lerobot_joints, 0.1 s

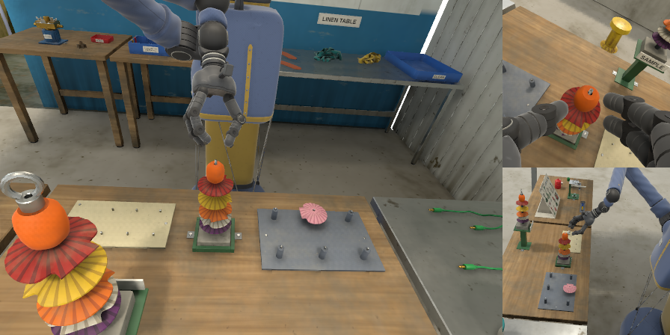R joints 131 30 -110 124 -69 -16 -112, 774 -46 300, 72 8 -69, 33 -91 23, 42, tips 0 -34 176, 15 30 178, -15 33 178. Torso joints 537. Base. Camera 1361 -14 655, -80 8 -60, 4 100 9
{"j1.pos": 130.8, "j2.pos": 29.6, "j3.pos": -109.6, "j4.pos": 124.4, "j5.pos": -69.1, "j6.pos": -16.4, "j7.pos": -111.6, "grip.pos": 28, "thumb_x.pos": 0.0, "thumb_y.pos": -33.7, "thumb_z.pos": 176.5, "index_x.pos": 15.2, "index_y.pos": 29.8, "index_z.pos": 177.8, "middle_x.pos": -15.2, "middle_y.pos": 32.7, "middle_z.pos": 177.7, "t1.pos": 537.4, "forward.pos": 0.0, "left.pos": 0.0, "turn_left.pos": 0.0}

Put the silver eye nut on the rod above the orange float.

{"j1.pos": 131.9, "j2.pos": 31.0, "j3.pos": -110.0, "j4.pos": 126.9, "j5.pos": -70.5, "j6.pos": -16.2, "j7.pos": -108.0, "grip.pos": 23, "thumb_x.pos": 0.0, "thumb_y.pos": -29.8, "thumb_z.pos": 176.5, "index_x.pos": 15.2, "index_y.pos": 27.9, "index_z.pos": 177.8, "middle_x.pos": -15.2, "middle_y.pos": 29.2, "middle_z.pos": 177.8, "t1.pos": 537.5, "forward.pos": 0.0, "left.pos": 0.0, "turn_left.pos": 0.0}
